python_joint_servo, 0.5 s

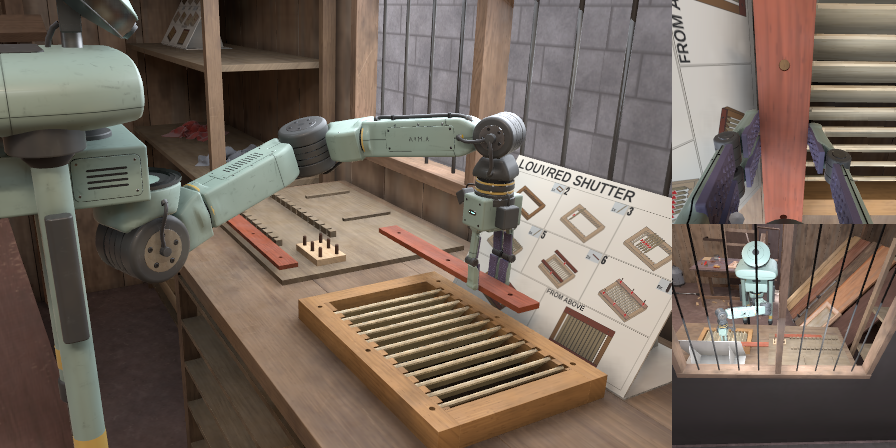R joints -22 107 85 81 -106 -98 29, 762 -195 100, -1 0 -100, -100 0 1, 43. Torso joints 616. Base. Camera 56 -994 541, 43 84 -32, 89 -46 1
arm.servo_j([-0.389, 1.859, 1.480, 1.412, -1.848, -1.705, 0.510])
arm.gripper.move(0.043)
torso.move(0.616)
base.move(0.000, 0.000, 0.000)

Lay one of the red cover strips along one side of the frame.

arm.servo_j([-0.047, 1.841, 1.551, 1.142, -1.811, -1.697, 0.453])
arm.gripper.move(0.034)
